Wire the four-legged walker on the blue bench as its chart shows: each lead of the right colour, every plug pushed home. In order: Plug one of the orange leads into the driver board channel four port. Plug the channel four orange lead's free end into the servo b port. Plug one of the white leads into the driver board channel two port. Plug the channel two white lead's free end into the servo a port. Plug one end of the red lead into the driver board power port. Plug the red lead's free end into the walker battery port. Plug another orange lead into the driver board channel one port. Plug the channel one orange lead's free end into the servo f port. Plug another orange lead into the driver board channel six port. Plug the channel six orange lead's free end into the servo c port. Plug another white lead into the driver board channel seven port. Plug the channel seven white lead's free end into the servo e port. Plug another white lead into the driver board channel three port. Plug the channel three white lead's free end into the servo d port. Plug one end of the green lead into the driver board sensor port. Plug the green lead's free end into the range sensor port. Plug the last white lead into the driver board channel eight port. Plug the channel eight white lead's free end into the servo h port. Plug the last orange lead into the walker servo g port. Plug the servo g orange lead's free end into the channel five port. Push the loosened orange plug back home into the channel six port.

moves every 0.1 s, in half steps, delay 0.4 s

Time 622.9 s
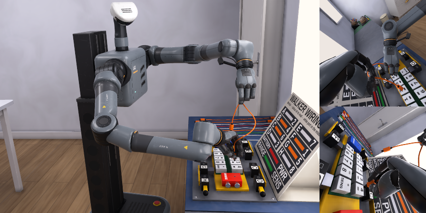C517 R566632508547588507543469585000t513541621i525559626m506554625r487548621e450594495 L577587526500600500505500600000t517460608i524450609m506455564r486458556e541550628

hold
hold
hold
R500498500
R500500498504500500500
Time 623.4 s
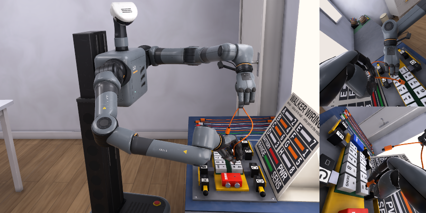C517 R565635508547588507544470585000t513541621i525559626m506554625r487548621e450596496 L577589526500600500505500600000t517460608i524450609m506455564r486458556e541553629

R498504496512500502500
R498506496516500503500
R500508496510500502500
R500508498504500502500
R498506500
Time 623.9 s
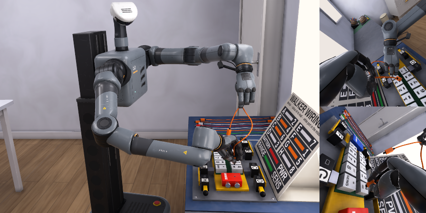C517 R565635508547588509544468584000t513541621i525559626m506554625r487548621e450596496 L577589526500600500505500600000t517460608i524450609m506455564r486458556e541553629

R498506500
R500508500
R500506500
hold
hold
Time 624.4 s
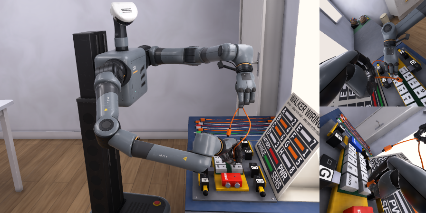C517 R565637507546588515544463582000t513541621i525559626m506554625r487548621e451598498 L577589526500600500505500600000t517460608i524450609m506455564r486458556e541553629

hold
hold
R500506500500504500500
R500512500500508500500
R498514498500506500500
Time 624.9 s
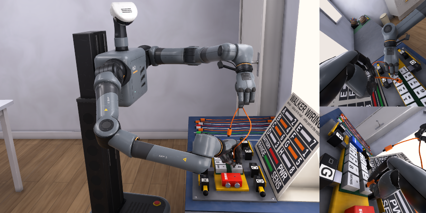C517 R565637507546588515544463582000t513542621i525559626m506554625r487548621e451598498 L577589526500600500505500600000t517460608i524450609m506455564r486458556e541553629

R498516498
R500518498500498502500
R500520498500494502500
R500520496500490502500
R502522496500490502500
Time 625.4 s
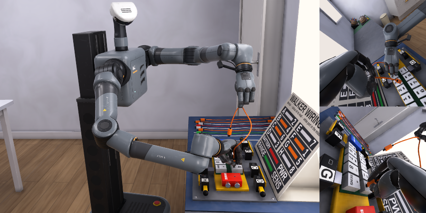C517 R565637507547587514547462580000t512543620i525560626m506555625r487548621e450599498 L577589526500600500505500600000t517460608i524450609m506455564r486458556e541553629

R502522498
hold
R500522498498504504500
R500522498498506504500
R498522498498506502500
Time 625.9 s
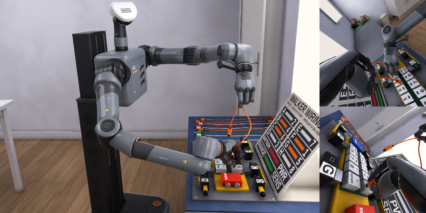C517 R565638507547587518541461582000t512543620i525560626m506554625r487548621e453599498 L577589526501600500505500600000t517460608i524450609m506455564r486458556e541553629

hold
R500522498
hold
hold
hold
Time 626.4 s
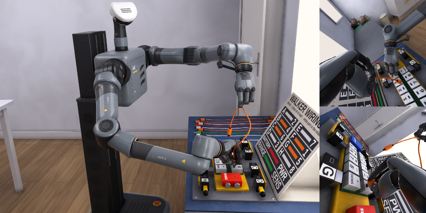C517 R565638507547587516545461581000t512543620i525560626m506555625r487548621e451599498 L577589526501600500505500600000t517460608i524450609m506455564r486458556e541553629

R502524496502500506500
R502526496504502508500
R502526494504502510500
R502526494504502508500
R500526496502502506500
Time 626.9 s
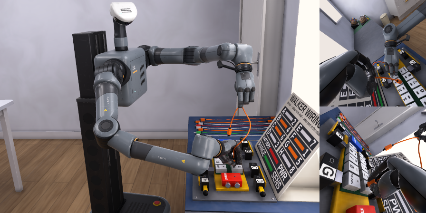C517 R565638507547587516545461581000t512543620i525560626m506555625r487548621e451599498 L577589526501600500505500600000t517460608i524450609m506455564r486458556e541553629

R500526496
hold
R500528496
hold
hold
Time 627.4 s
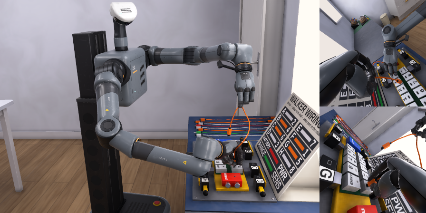C517 R565638507544588519547459578000t511545620i525561626m506555625r487548621e453599498 L577589527501600500505500600000t517460608i524450609m506455564r486458556e541553629

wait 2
R500528498492504502500
R498528500488506502500
R498530500488508504500
R498532500490508504500
R498532498492504502500
hold
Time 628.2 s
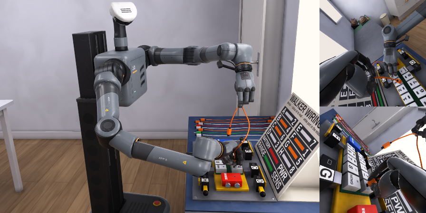C517 R565638507544588518548460578000t511545619i525561626m506555626r487548621e452599498 L577589527501600500505500600000t517460608i524450609m506455564r486458556e541553629

hold
R498534496
hold
hold
hold
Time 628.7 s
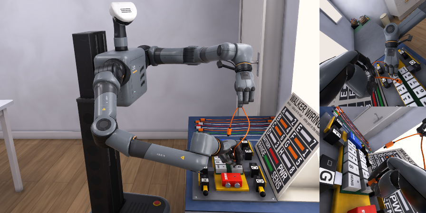C517 R565638507546588510551465578000t511545619i525561626m506555626r487548621e449598497 L577589527501600499505500600000t517460608i524450609m506455564r486458556e541553629

R502502496t510525487i498473489
R500500496t508514494i498480492m500493495r500506501
R500504498t505495501i500496497m500504498r499513501
Rt503485504i501505499m500508499r499516500
R500502504496496500500t503483504i500504498m500510500r499512500
